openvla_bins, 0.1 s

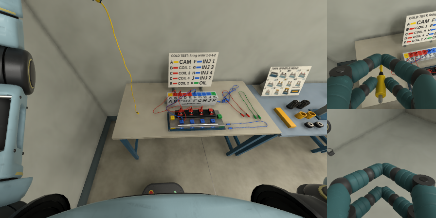R 159 -267 99, -62 -76 -19, 71 -44 -55, 0, tips 19 -3 129, 19 6 130, -19 5 130, -19 -5 130. L -210 -370 335, 11 -6 99, 99 13 -10, 0, tips 19 5 131, 19 -6 131, -19 -13 132, -19 11 132. Base. Head -2 52. Camera 1629, 0 -61 -79

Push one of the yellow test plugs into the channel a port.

128 128 128 128 128 128 0 128 128 128 128 128 128 128 128 128 128 128 128 128 128 128 128 128 128 0 128 128 128 128 128 128 128 128 128 128 128 128 128 128 128 128 128
